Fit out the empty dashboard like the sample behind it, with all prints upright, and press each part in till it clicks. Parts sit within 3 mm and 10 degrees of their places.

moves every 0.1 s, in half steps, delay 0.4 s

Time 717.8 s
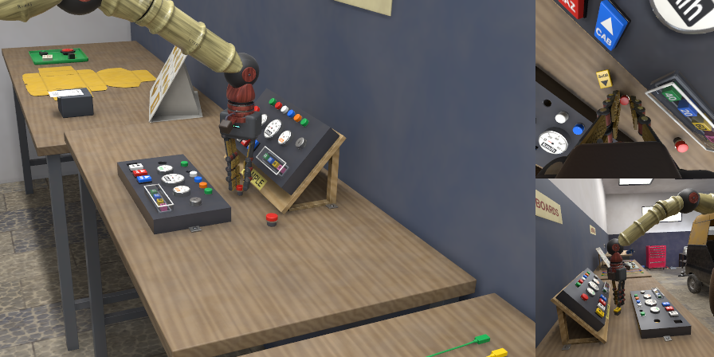C523 R484661639500600501593500464019e403541593

hold
hold
R488484503500496500500
R471468511500490500500
R439446525500474500500
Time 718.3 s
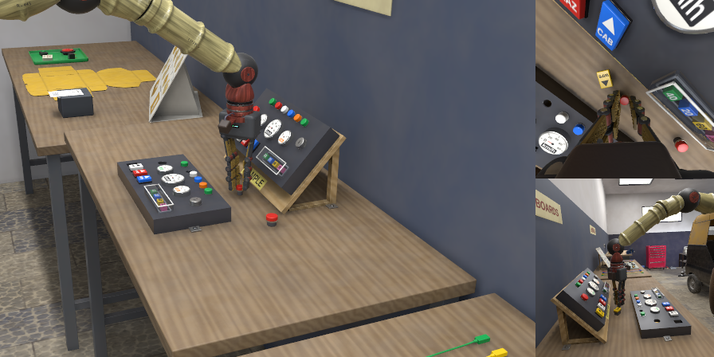C523 R484661640501600501593499464018e403541593

R406438539500460500500
R389452548500452500500
R389480548498452502500
R410496539498460502500
R434500529500470502500
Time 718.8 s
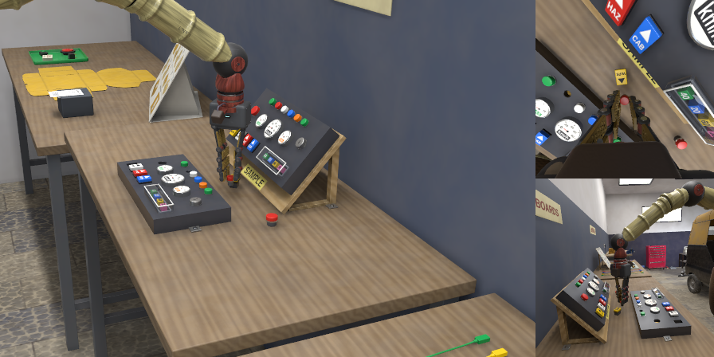C523 R476654643501600501597499477017e398534594

R461498516502480502500
R480498505
R492496500500498502500
R498496498
hold
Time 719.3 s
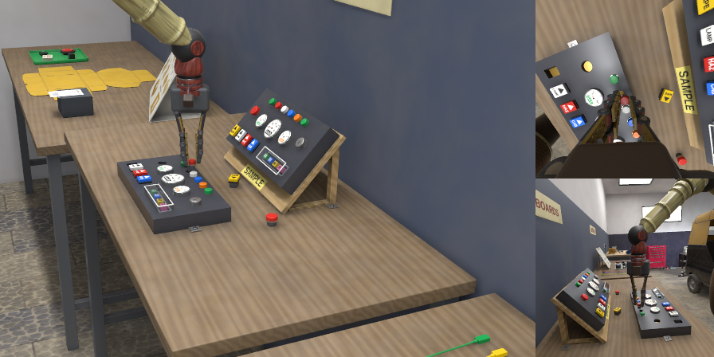C523 R452650654501600501599499512017e384521599

hold
hold
hold
R500496496
hold
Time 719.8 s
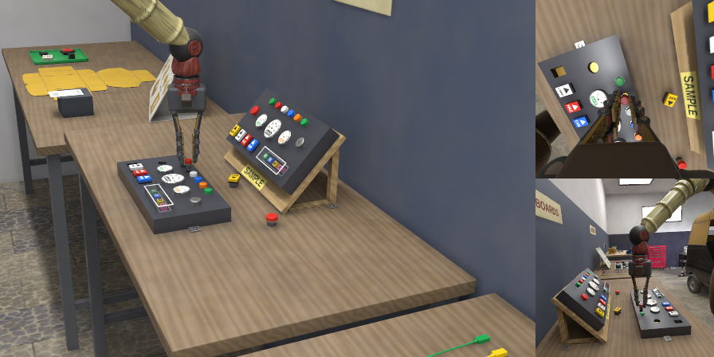C523 R451650654500600501599499515017e383521599

R500496496
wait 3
R498502496
R498506496
R498508498
R500508498
R500510498
